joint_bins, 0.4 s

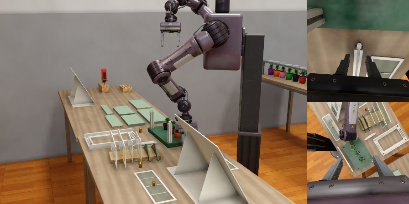R joints 133 54 -94 131 -73 43 84, 334 -97 543, -3 33 -94, 100 10 0, 74. L joints 58 10 -124 93 -67 -27 122, 200 86 31, -14 23 -96, -84 -54 0, 37. Torso joints 920. Base. Camera -29 1832 732, 22 -94 -26, -97 -23 -1

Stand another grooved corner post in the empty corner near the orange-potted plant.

128 128 128 128 128 128 128 172 123 128 125 120 135 126 121 86 128 128 128 128
